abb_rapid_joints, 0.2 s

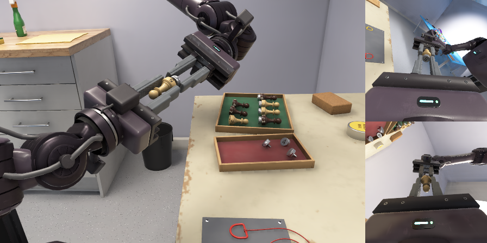R joints 35 -5 -43 69 -51 20 44, 444 284 194, -12 98 15, -90 -17 41, 26. L joints 9 92 -33 95 -11 75 -90, 439 320 198, 13 -98 -15, -80 -20 56, 19. Torso joints 691. Camera 803 -10 350, -67 61 -43, 69 72 -5
T_ROB_R: MoveAbsJ [34.9,-5.1,-43.3,69.3,-51.0,19.7,43.6], vmax, fine, tool0;
T_ROB_R: g_MoveTo 25.7;
T_ROB_L: MoveAbsJ [8.7,92.4,-33.2,95.3,-10.8,75.1,-90.0], vmax, fine, tool0;
T_ROB_L: g_MoveTo 18.7;
Set_torso [690.6];

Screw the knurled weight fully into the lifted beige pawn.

T_ROB_R: MoveAbsJ [32.9,-8.9,-36.9,66.7,-57.9,15.6,66.8], vmax, fine, tool0;
T_ROB_R: g_MoveTo 0.0;
T_ROB_L: MoveAbsJ [3.6,92.9,-29.1,95.1,-7.6,75.0,-116.6], vmax, fine, tool0;
T_ROB_L: g_MoveTo 12.7;
